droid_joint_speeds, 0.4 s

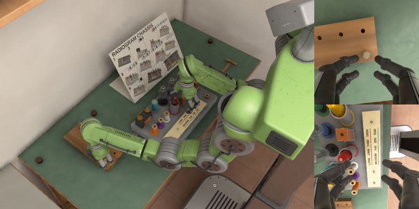R joints -29 -28 70 77 104 165 -44, 389 -31 186, 1 -1 -100, -100 5 -2, 63, tips 19 -40 146, 18 40 146, -18 39 146, -18 -40 147. L joints 20 13 32 53 138 122 108, 541 363 69, -1 -1 -100, -98 17 0, 31, tips 18 23 147, 18 -23 146, -18 -24 146, -18 24 146. Torso joints 826. Base. Camera -23 714 1341, 35 -47 -81, -79 -61 1

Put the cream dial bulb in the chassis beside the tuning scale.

[0.59, 0.29, 0.23, -0.54, 0.07, -0.06, -0.29, 0.49, 0.000, 0.000, 0.000, 0.000, 0.000, 0.000, 0.000, 0.000, 0.000, 0.000, 0.000, 0.000, 0.00, 0.01, -0.02, -0.01, 0.02, -0.04, 0.02, 0.75, 0.000, 0.000, 0.000, 0.000, 0.000, 0.000, 0.000, 0.000, 0.000, 0.000, 0.000, 0.000, 0.000, 0.000, 0.000, 0.000]
